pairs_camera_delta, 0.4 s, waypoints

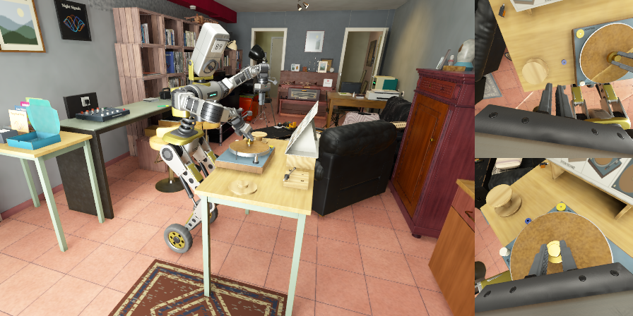R 74 -118 1511, 49 54 69, 66 30 -69, 23. L 156 -353 1651, -2 93 38, -66 27 -70, 9. Base. Camera 581, 2 -93 -37

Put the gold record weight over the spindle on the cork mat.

R: position x=-2 y=+9 z=+4 rotation rx=-0.5 ry=+0.3 rz=+0.3 grip=-12 | L: position x=+0 y=+0 z=+0 rotation rx=-0.2 ry=-0.1 rz=+0.4 grip=+1 | base forward=+0 left=+0 turn_left=+0.0
